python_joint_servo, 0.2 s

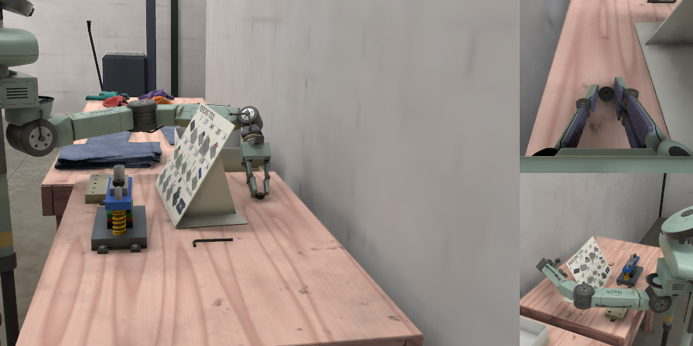R joints -11 95 91 65 -136 -69 -114, 753 -399 31, -29 -66 -70, -92 40 0, 26. Torso joints 602. Base. Camera -191 -1710 497, 56 79 -25, 82 -58 4
arm.servo_j([-0.193, 1.660, 1.589, 1.141, -2.377, -1.210, -1.983])
arm.gripper.move(0.026)
torso.move(0.602)
base.move(0.000, 0.000, 0.000)

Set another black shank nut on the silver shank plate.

arm.servo_j([-0.200, 1.659, 1.585, 1.139, -2.377, -1.219, -1.978])
arm.gripper.move(0.020)
